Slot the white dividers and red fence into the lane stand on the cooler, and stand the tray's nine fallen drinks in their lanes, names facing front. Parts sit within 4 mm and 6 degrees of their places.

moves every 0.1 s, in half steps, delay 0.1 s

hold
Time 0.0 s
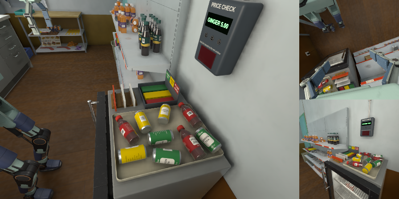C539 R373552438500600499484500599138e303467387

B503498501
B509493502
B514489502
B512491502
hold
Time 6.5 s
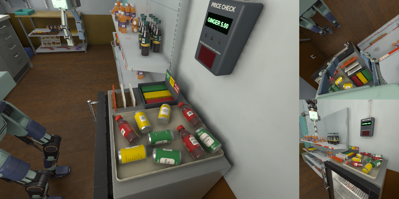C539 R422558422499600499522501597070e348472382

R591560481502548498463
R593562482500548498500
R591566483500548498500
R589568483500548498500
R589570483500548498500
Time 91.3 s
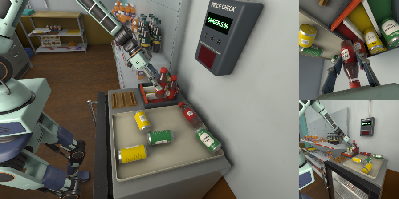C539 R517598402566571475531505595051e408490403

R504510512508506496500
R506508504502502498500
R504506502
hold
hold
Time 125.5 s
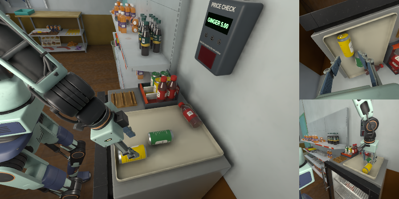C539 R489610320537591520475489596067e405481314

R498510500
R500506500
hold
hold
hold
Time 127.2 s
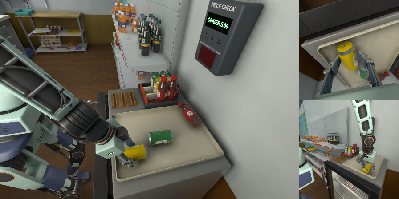C539 R488626322537591520474489596061e413490306

hold
R500496500
R500476500
R502452500494498500500
R504444510480488499500
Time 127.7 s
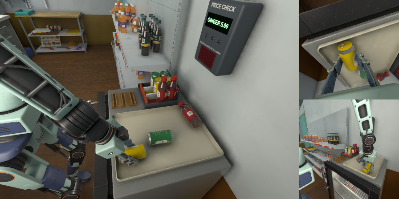C539 R489622321537591520474490596050e411486310

R503446526466478499500
R505460532462476501500
R505472530464476503500e510472604
R505480528464478503500e508482594
R505484526466478503500e508488594
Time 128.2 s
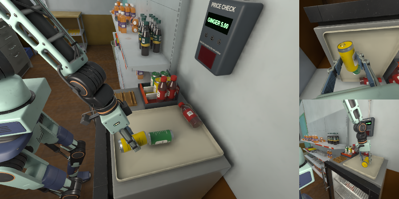C539 R490611328535594498455518588050e412476338

R503488530466478507500e509496590
R503490530466478509500e507500580
R505490532464476509500e507504574
R504494540455470512500e513512579
R506494548445466518500e521522585
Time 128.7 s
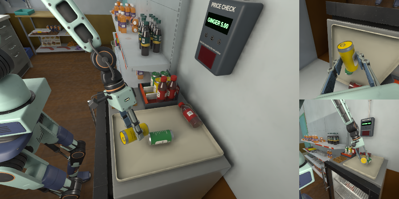C539 R491608336531591474435540565050e415476361

R508496554441464522500
R508498554441464526500
R506504552443466532500
R504508554445470534500
R504510554447472536500
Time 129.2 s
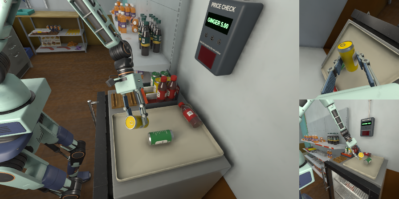C539 R493608350525574437410542514050e425488383

R504512552446474540500
R504516544453480538500
R503518538459484532500
R501516528469490525500
R501516518479494517500
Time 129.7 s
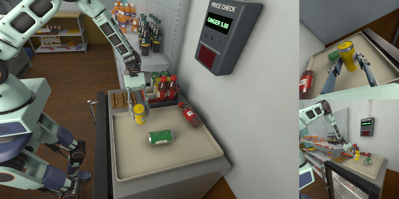C539 R495612362519547414402508483050e435510400

R502516508490496510500
R500512504
R500508502500498500500
hold
R500502500
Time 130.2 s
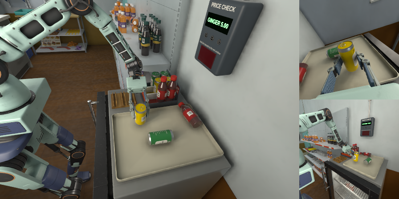C539 R495615364518542411402500480050e436515403

hold
hold
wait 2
R498500502494500500500
R498502502488500500500
R500504504484500497500
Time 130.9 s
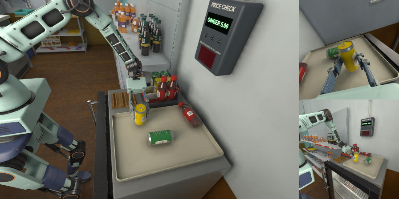C539 R495616365518538409402499480050e437517404

R500504502484500497500
R498506502488500498500
R500508502490500498500
R500510502
R500510500498500500500
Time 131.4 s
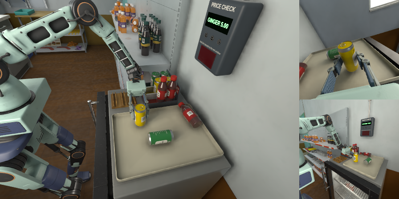C539 R495618365519528406402499480050e437526409

R498506500
R500504500500500500517
R500502500
hold
hold
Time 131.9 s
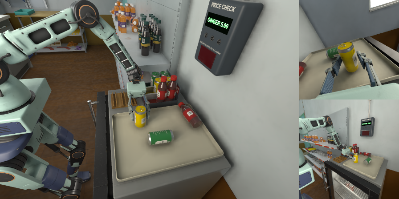C539 R495619365519528406402499480067e438527409

R500500500502500502500
R500494500512504502500
R500488500524510503500
R502482498536520503500
R504478498546530504500
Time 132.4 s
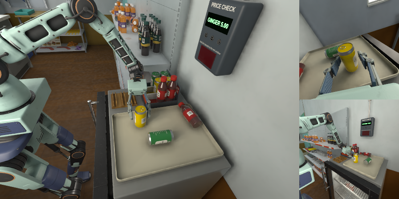C539 R495617365511543411401500488067e439518402

R504478496550540502500
R502478496552546498500
R502482496552550492500
R502482496550554488500
R502486496549556484500
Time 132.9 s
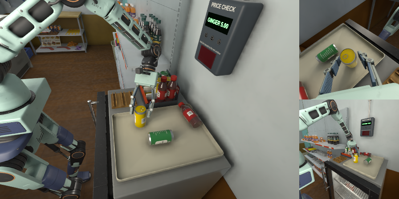C539 R495611364481581444405500532067e442503379

R500488496547560478500
R498488496543562474500
R498488496539564467500
R498492496533564463500
R496494496530566461500
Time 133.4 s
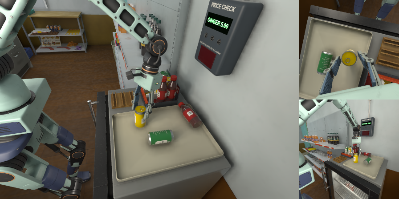C539 R495609363489599490439501580067e432488360

R496496498524564461500
R496496498515558465500
R498498500509546470500
R498500500505532478500
R500500500503520486500
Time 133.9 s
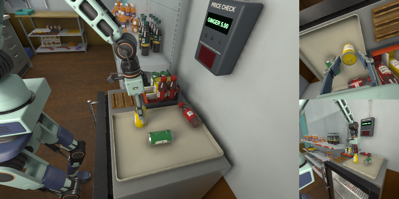C539 R494608363519598502485501599067e418478357

R500500500502512492500
R500500500500506496500
R500500500500502498500
hold
hold
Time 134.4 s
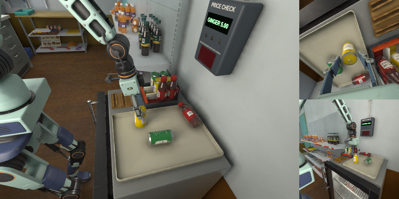C539 R494608363523597502491500600067e416477358

hold
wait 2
R500502502
R502502504500500500482
hold
hold
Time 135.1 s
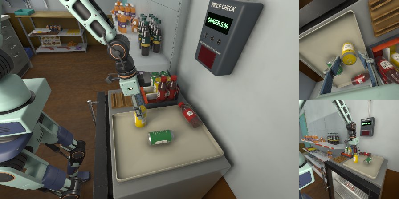C539 R494608363523597502491500600062e417477358

hold
hold
hold
R498496502
R498476506500498500500
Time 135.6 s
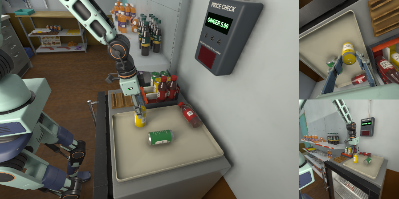C539 R494608363523597502491500600050e417477358

R501454516500496500500
R500442544500492500500
R499442574500486500500
R502446598498482500500
R504452612500480500500
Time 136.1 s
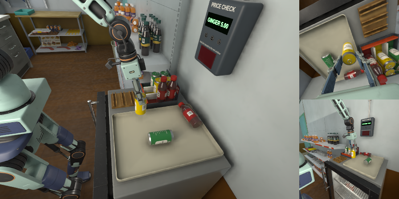C539 R494594379523597504481501598050e409474362

R507462618500478500500
R511470621500476500500
R516486615502478500500
R520500603502482498500
R525516573502488498500
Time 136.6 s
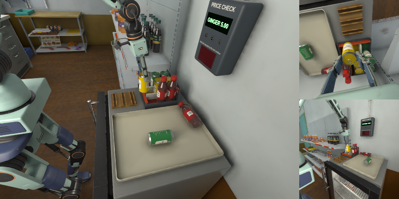C539 R498589410521597508462501592050e414478371

R524524547502492498500
R519522519
R512514506
R506506500
R502504500
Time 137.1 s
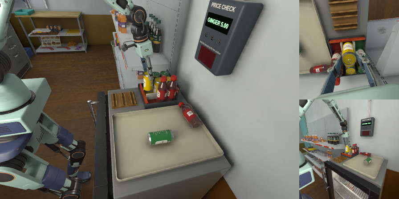C539 R503594416522597509459501591050e420482374

hold
hold
hold
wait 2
R506508500
R512520502500500502500
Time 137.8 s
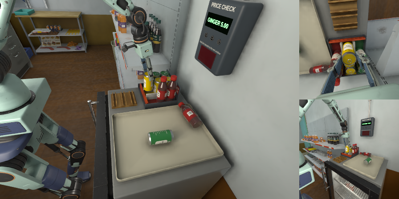C539 R503594417522597509459501591050e421482375

R510528502
R502528500
R498528498
R500524500
R500518500
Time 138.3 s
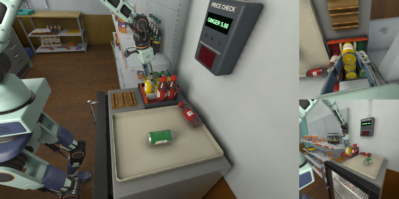C539 R504602417521597509459500591050e425486376

R498512500
R498506500
R500502500
hold
hold
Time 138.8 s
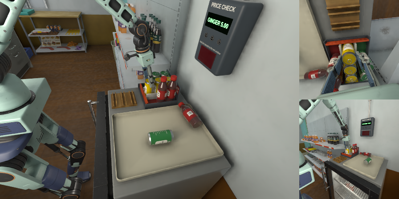C539 R504605417521597509459500591050e426487377

R500500500500500500507
hold
hold
hold
R500496500
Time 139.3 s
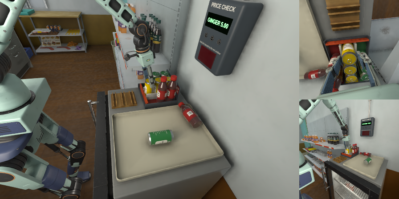C539 R504605417521597509459500591058e426487377

R500474500
R500446500
R500422498498498500500
R504412494496494498500
R517420481490482496500
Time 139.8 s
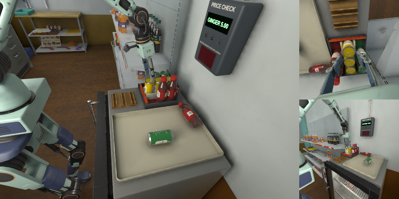C539 R505589416522597508457502590058e420482374

R532440461484470493509
R548462446476456491500
R556480438468446491500
R561494434464444493500
R563504432464444493500
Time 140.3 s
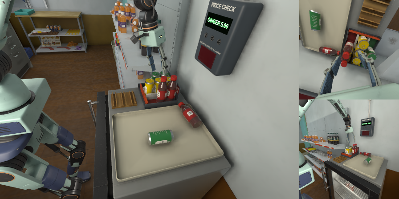C539 R518579402527596496425524561067e423483371

R561514432464444495500
R563520434464444497500
R564530438464446499500
R562540438464450499500
R562550442464452501500
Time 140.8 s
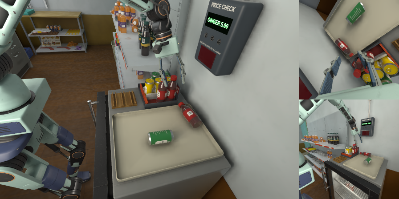C539 R535586384535592480407536504066e433491369

R564558448466454501500
R560570460472462503500
R551576470476472503500
R539566485486482499500
R524552497494490498500
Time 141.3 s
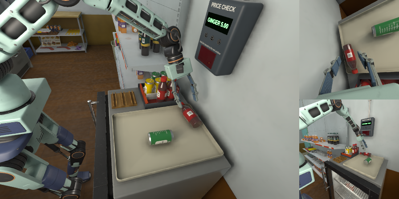C539 R550604374540587471411530466067e446505371

R512534500
R506524502
R504512502
R502506502500500500500
hold
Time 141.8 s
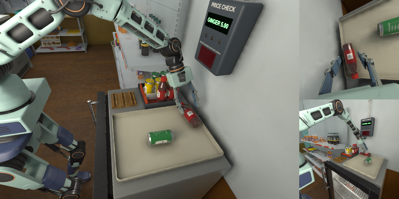C539 R552610374541586470411530465067e448509372

hold
hold
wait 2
R510512504496500510500
R518528507491500518500
R518548507493500514500
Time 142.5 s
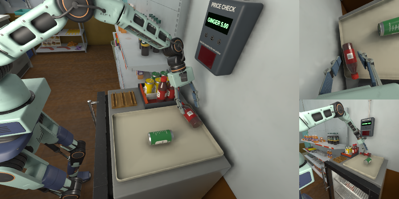C539 R554613375535588467410522464067e452517373

R514556507498500506500
R508546504
R506532502
R504518502
R502510502500500500479
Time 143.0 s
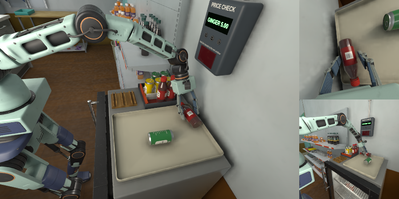C539 R556624376532588466409519464067e456527374

R502504500
hold
hold
R500500500
hold
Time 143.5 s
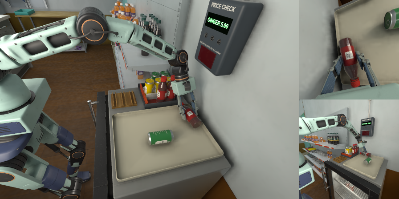C539 R556624376532589466409519464051e457528374

R500496500
R494480498504500500500
R488462498512500502500
R478458495526502507500
R472464495542502512500
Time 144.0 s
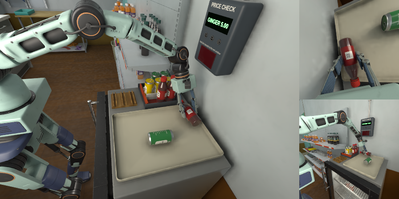C539 R553619376530592475408521466051e455521369

R466472497554502514500
R464474497561504516500
R464476497563504520500
R464478497565502521500
R464484499565502521500
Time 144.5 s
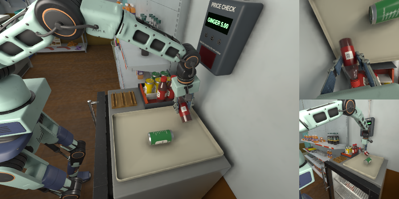C539 R543613375514595528404520481051e453516337

R464486499565502523500
R466488499565502523500
R466490499563502522500
R466494499561500522500
R470498499553500520500
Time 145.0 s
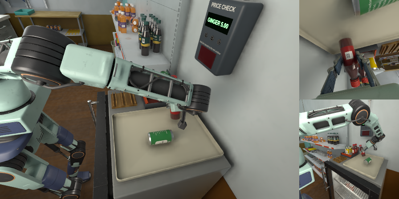C539 R534610376497564577401507491051e453536314

R476502499541500516500
R484504501528498511500
R490508502516498507500
R494512502508500504500
R498508500
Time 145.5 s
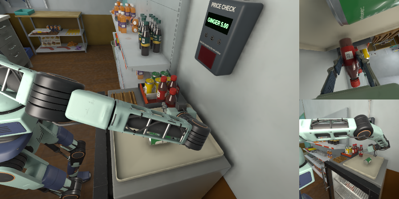C539 R530612376492543590400499491051e453550310

R500504500
hold
hold
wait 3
R498508498
R498516496
